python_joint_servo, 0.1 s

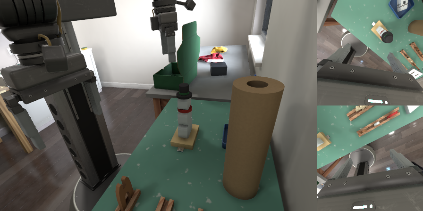R joints 83 41 -96 124 -84 -10 172, 415 -258 252, 0 0 -100, 0 -100 0, 110. L joints 109 10 -123 123 -56 1 -120, 408 108 296, 0 0 -100, 68 -73 0, 110. Torso joints 849. Base. Camera 727 -376 422, -55 69 -48, 81 57 -10
right.servo_j([1.451, 0.717, -1.678, 2.160, -1.465, -0.177, 3.009])
right.gripper.move(0.110)
left.servo_j([1.899, 0.176, -2.140, 2.141, -0.977, 0.015, -2.086])
left.gripper.move(0.110)
torso.move(0.849)
base.move(0.000, 0.000, 0.000)

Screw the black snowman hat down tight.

right.servo_j([1.451, 0.716, -1.678, 2.160, -1.466, -0.178, 3.009])
left.servo_j([1.899, 0.180, -2.141, 2.151, -0.977, 0.013, -2.079])
